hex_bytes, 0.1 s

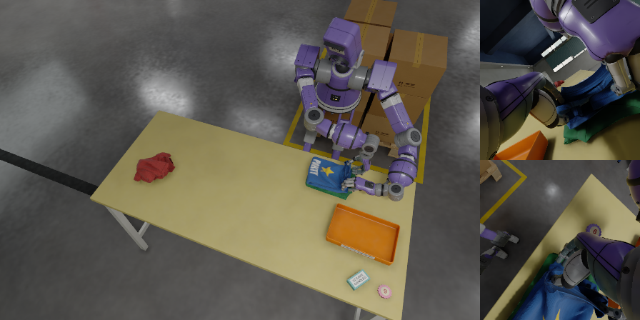R 521 1364 949, -57 79 23, 73 62 -29, 28, tips 15 25 124, 21 68 125, 4 68 125, -13 69 122. L 471 1363 821, -57 79 23, 73 62 -29, 28, tips 15 -25 125, 21 -68 126, 4 -69 125, -12 -69 122. Base. Camera 1432, -4 80 60, 100 5 0

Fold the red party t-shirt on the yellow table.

80282C7AE7ED7FA804ADB7FD7E88008008198008008198008008138008008277B27E07FF801AEC7FE80F7FF8007F4800800800800800800800800800800
